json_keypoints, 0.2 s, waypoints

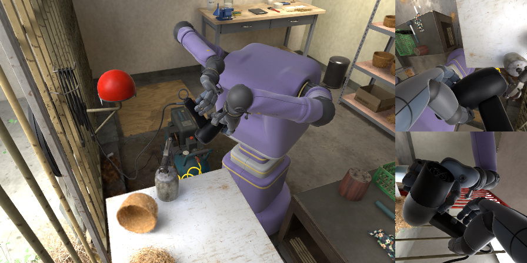R 616 65 449, 85 -9 -52, 33 86 40, 42, tips 17 12 106, 26 69 107, 7 69 107. L 567 110 392, -8 -89 -44, 47 -43 77, 48, tips 16 -9 105, 26 -73 107, 7 -73 107. Camera 1132 566 923, -56 -54 -62, -70 72 0
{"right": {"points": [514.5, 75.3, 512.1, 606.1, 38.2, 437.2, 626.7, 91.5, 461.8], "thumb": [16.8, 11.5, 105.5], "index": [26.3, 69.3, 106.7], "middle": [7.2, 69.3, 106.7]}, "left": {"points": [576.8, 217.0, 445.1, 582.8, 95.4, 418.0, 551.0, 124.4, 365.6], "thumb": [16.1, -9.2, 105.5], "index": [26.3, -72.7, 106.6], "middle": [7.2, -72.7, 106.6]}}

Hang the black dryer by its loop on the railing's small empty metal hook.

{"right": {"points": [514.5, 75.0, 512.3, 608.4, 43.8, 440.2, 624.4, 85.3, 459.3], "thumb": [16.9, 18.5, 105.6], "index": [26.3, 61.0, 106.7], "middle": [7.2, 61.0, 106.7]}, "left": {"points": [577.7, 216.7, 446.7, 579.6, 98.5, 413.2, 554.6, 121.7, 372.3], "thumb": [18.4, -36.3, 100.4], "index": [26.3, -50.5, 101.4], "middle": [7.2, -60.5, 104.4]}}
